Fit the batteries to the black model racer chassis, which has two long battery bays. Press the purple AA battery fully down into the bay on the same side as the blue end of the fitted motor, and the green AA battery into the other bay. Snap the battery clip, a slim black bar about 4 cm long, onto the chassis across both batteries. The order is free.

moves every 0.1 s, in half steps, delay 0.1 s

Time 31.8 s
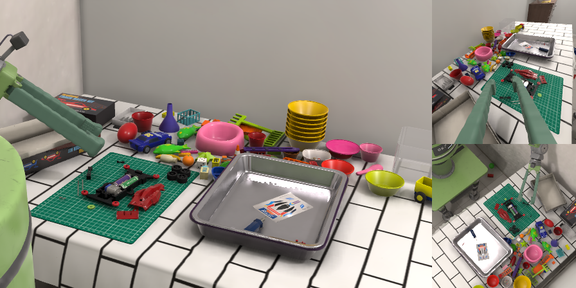C524 R445627532576563515521499402053e399501460

R496532501500508506500
R500534500
R501528502
R500518500
hold
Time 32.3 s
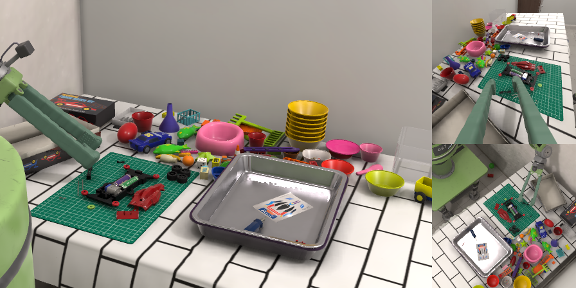C524 R444635532574567508512499401053e400509461

hold
hold
R500518500
R500534500
R501536502
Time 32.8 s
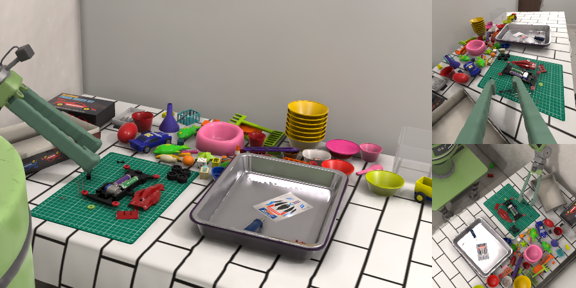C524 R444637532574567509512500401053e400511461

R499526503
R500512500
hold
R500500500
R500500500500500500460
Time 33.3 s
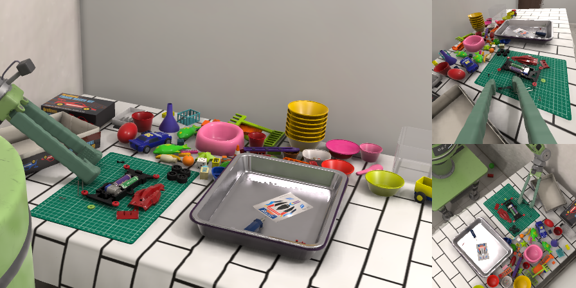C524 R444643532574567509512500401053e400516461

R500500500500500500460
R500500500500500500460
hold
R500500500500500500460
R500500500500500500490
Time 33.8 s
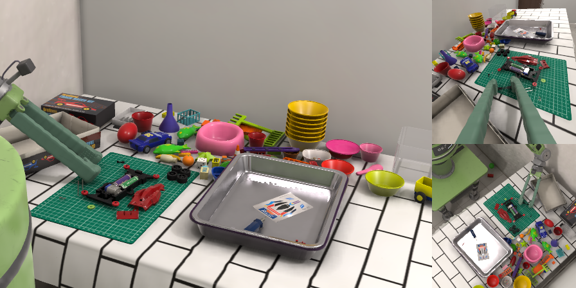C524 R444643532574567509512500401042e400516461

R500500500500500500490
R500500500500500500490
hold
hold
hold
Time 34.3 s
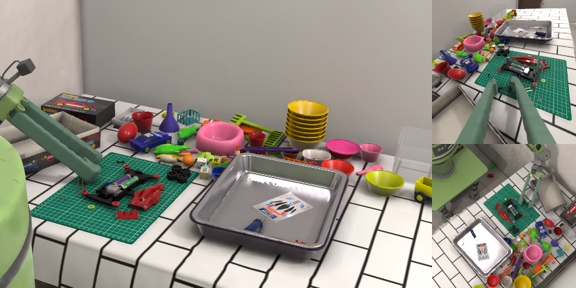C524 R444643532574567509512500401041e400516461

hold
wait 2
R500480500501496497500
R502460499500492494500
R505458496499486490500
R511470494497478484500
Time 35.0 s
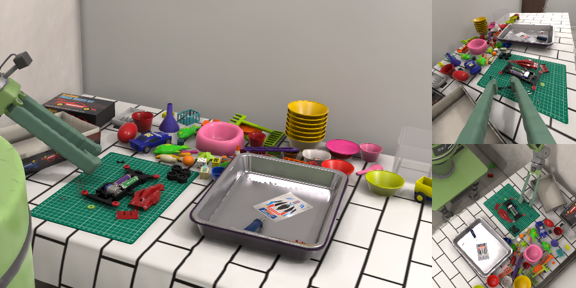C524 R444637532575565513517500401041e399511461

R511474496498472482500
R509474495498470482500
R511476494497468484500
R513476493495468487500
R514478491494468489500
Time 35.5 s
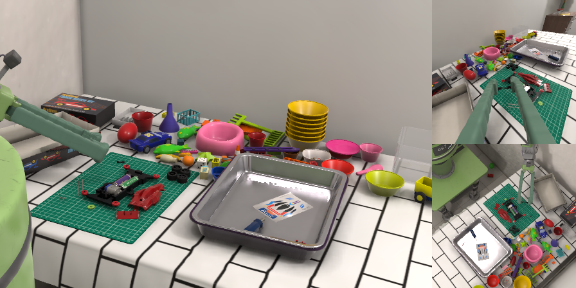C524 R448630530578553534544492411041e396502459

R516482490495466493500
R519486489495466498500
R523490486494466502500
R528494482494468506500
R529500479491468512500
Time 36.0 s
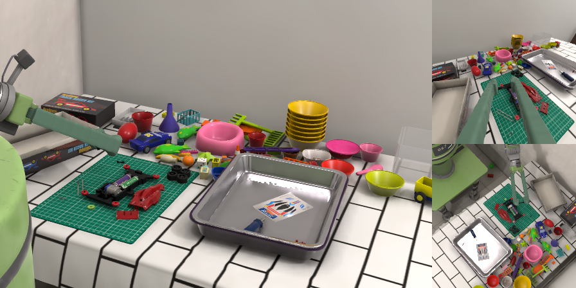C524 R453626527564554555570487430041e403489459

R530506477493472517500
R530508477495476521500
R524508479496480518500
R517510483497486516500
R511518490500490511500
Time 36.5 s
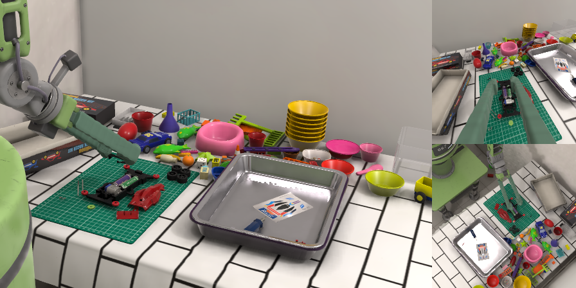C524 R460627520541565564586497448041e425478458

R507524495500494506500
R502518499
hold
hold
hold
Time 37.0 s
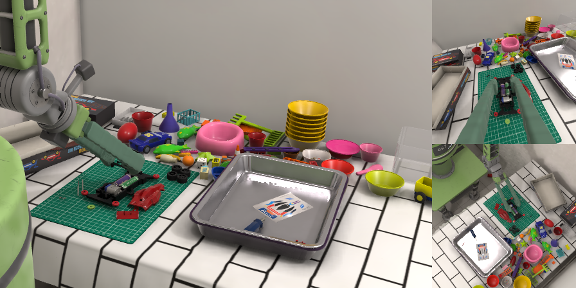C524 R462631519536567565587500452041e431480458

R500500500
R500508500
R499524498
R497534499
R497536499
R497530499
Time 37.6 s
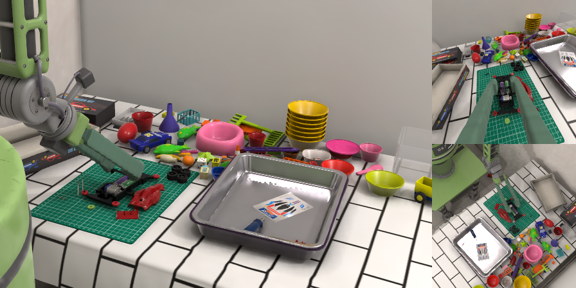C524 R461637519536567565587500451041e431486460

R500518500
R502508499
R504504501
R503502501
R499502504
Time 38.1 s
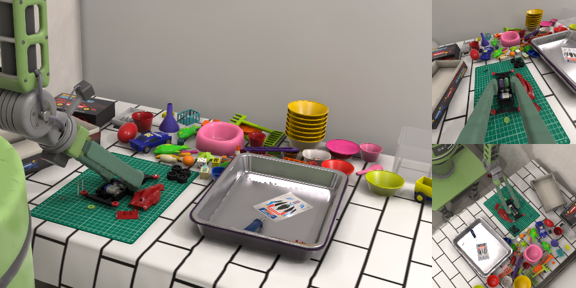C524 R461640519536567565588500452041e432489461

R498504505
R499506503
R499510503
R501516502
R501516502
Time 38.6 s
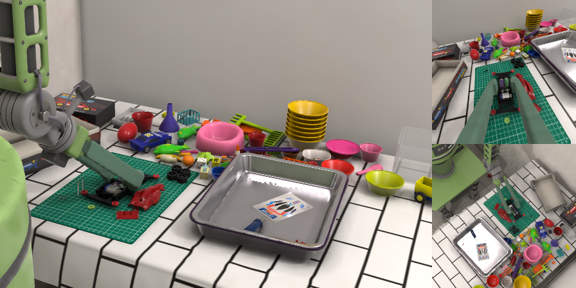C524 R461640519536566565587500451041e431489461

hold
hold
R501506502
R501496502
R501494502
hold
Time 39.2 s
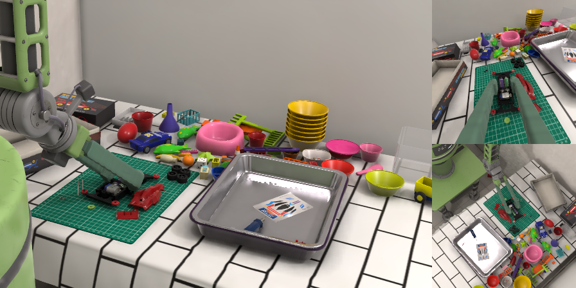C524 R461640520536567565587500452041e431488461

hold
hold
hold
R498502501
R498506501500500500513
R500504500
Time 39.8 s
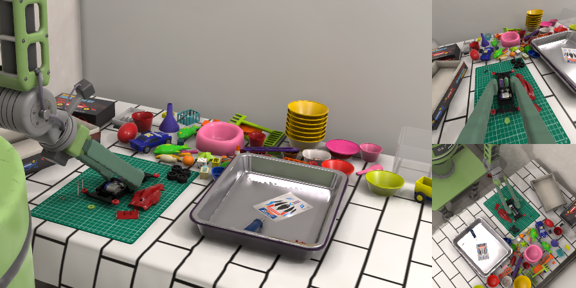C524 R461640520536567565587500452041e431488461

hold
hold
hold
hold
hold
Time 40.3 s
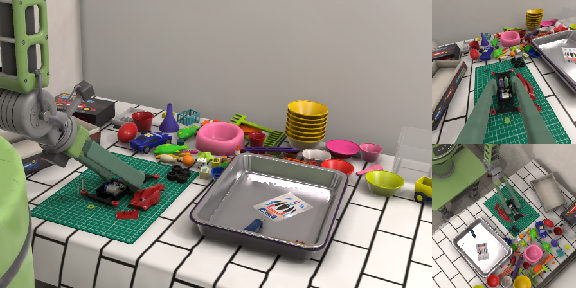C524 R461640520536567565587500452050e431489461

hold
R500496500
R500480500
R499460498498500501505
R499444490
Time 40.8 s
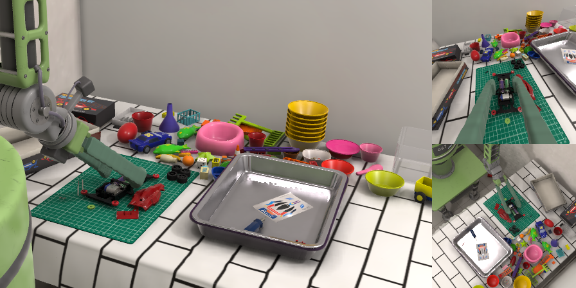C524 R461637520536567565588500452054e431487461

R496434482500500500512
R494432477
R493434475500500500516
R497446478
R498460484
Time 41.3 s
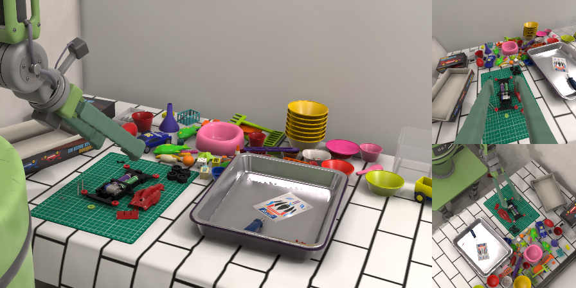C524 R460619514535567565588501452070e430469454

R499478492
hold
R500500500
hold
hold
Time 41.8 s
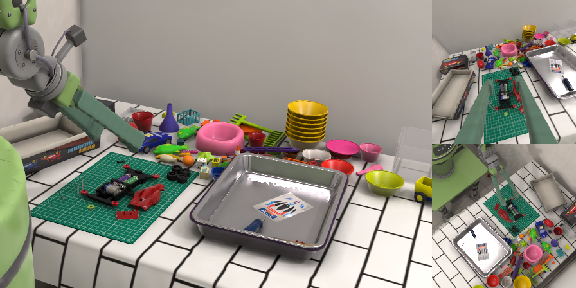C524 R460615512535567565588500452070e430464451

hold
hold
hold
hold
hold
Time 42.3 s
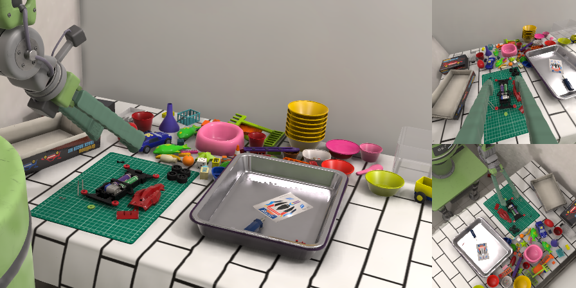C524 R460615512536567565588500452070e430464451

done
